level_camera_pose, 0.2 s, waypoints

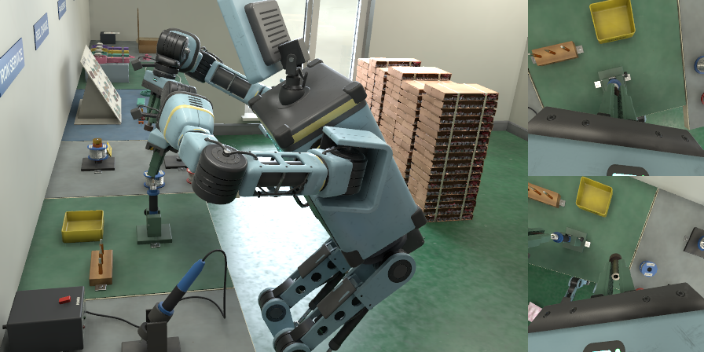R -289 456 1528, -26 95 -14, -69 -8 72, 11. L -250 540 1343, -31 95 6, 21 1 98, 8. Base. Camera 728, 2 37 93, 100 -6 0
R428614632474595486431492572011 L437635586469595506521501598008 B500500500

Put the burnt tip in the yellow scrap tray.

R428614632474595486431492572000 L437630586469595506521501598000
